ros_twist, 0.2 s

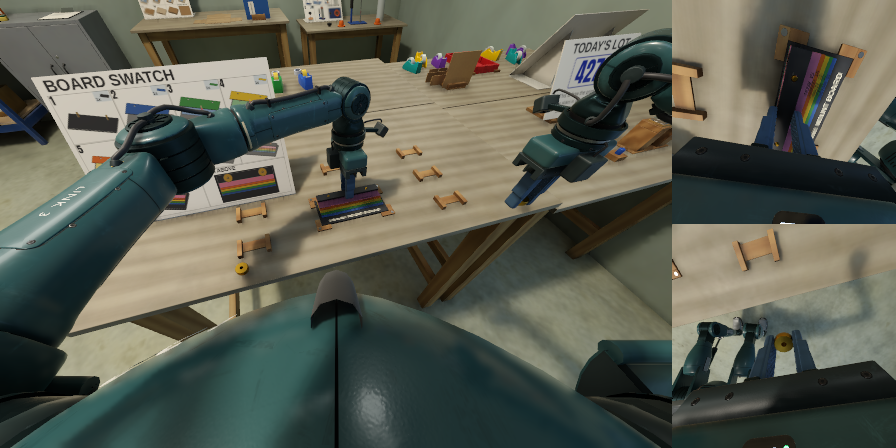R 400 -343 122, 0 0 -100, 27 -96 -1, 24. L 521 -28 32, -8 -2 -100, -96 -28 8, 21. Base. Head 0 52. Camera 105 0 418, 62 0 -78, 0 -100 0

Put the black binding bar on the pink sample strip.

right_twist: {linear: {x: 0.000, y: 0.000, z: 0.000}, angular: {x: 0.00, y: 0.00, z: 0.00}}
right_gripper: {position: 0.015}
left_twist: {linear: {x: 0.002, y: -0.001, z: -0.014}, angular: {x: 0.00, y: 0.00, z: 0.00}}
left_gripper: {position: 0.011}
cmd_vel: {linear: {x: 0.000, y: 0.000}, angular: {z: 0.00}}
head: {pan: 0.00, tilt: 0.00}
